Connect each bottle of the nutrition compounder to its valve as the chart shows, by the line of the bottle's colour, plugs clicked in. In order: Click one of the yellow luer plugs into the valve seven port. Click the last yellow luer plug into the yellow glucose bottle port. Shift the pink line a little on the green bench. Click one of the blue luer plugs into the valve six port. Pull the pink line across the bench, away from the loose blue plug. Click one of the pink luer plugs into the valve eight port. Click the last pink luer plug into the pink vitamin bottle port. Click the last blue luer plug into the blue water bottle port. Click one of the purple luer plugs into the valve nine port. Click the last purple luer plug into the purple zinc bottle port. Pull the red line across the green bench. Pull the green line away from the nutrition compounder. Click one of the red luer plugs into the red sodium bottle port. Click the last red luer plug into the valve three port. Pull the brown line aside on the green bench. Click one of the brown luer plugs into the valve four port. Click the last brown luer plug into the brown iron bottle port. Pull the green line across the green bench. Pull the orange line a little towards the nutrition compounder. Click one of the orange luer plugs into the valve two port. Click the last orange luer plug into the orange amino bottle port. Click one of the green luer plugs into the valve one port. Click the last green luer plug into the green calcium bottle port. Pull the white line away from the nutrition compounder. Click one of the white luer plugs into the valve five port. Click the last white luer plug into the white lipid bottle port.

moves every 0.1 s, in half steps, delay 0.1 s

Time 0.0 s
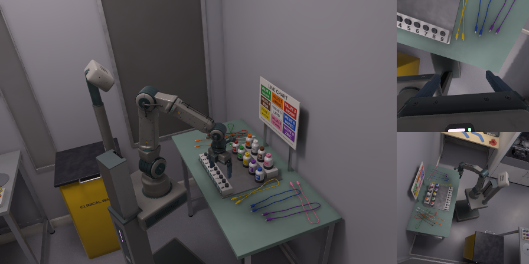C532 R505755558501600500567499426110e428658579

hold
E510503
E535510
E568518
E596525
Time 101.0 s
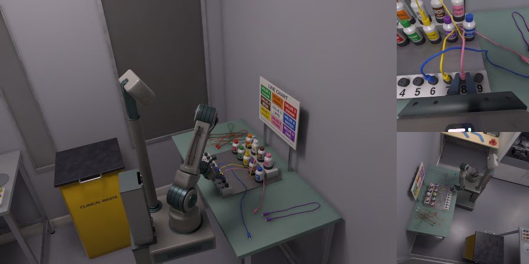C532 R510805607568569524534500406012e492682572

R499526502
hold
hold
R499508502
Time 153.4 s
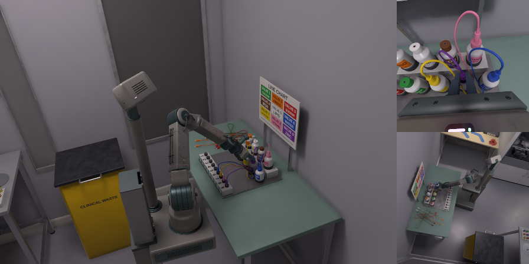C532 R558796636566571524534500406013e458696594

hold
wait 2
R498498501500500500515
hold
hold
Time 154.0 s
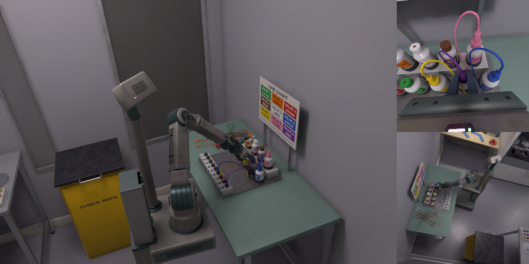C532 R557796636566571524534500406028e458696594

hold
R501500497
R492492495
R482480492
R467464487
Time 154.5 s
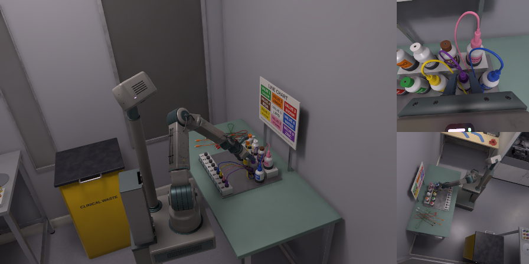C532 R557795636566571524534500406028e458695593

R458452483
R457440474499504510500
R462428464497510523500
R473420446498514532500
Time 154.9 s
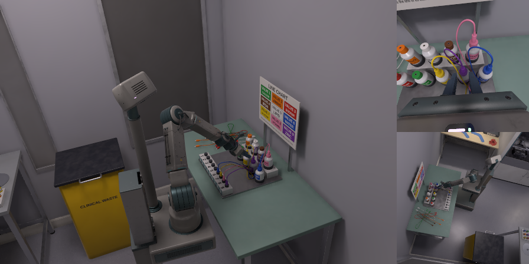C532 R549786633565572524534500406028e452686585

R479418433497514534500
R482422422495512535500
R487426415496508533500
R491432407497506530500
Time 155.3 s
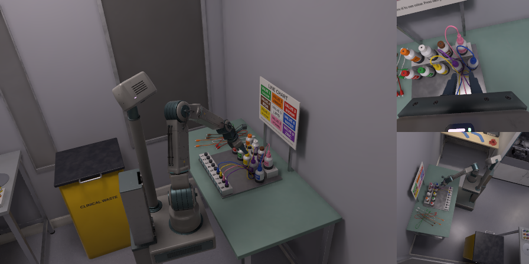C532 R544769620549585517524505403028e462668561

R492438405496504528500
R493444402496502525500
R495450398497502523500
R495454394496500521500
